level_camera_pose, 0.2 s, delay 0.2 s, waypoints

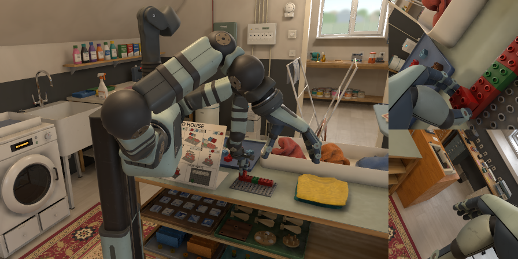R 196 260 598, 0 100 0, 99 0 -12, 81, tips 13 -10 103, 18 89 104, 3 90 105, -11 90 102. L 218 652 1320, -1 100 0, -47 0 -89, 26, tips 13 -19 104, 19 -58 105, 6 -58 105, -8 -36 48. Base. Camera 701, -1 31 95, 100 2 0
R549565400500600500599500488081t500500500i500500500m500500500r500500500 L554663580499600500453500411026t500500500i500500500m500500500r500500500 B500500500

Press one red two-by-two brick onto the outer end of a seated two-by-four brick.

L554666580501600500454500411011t503471490i499514496m499514494r500499499 B501500500
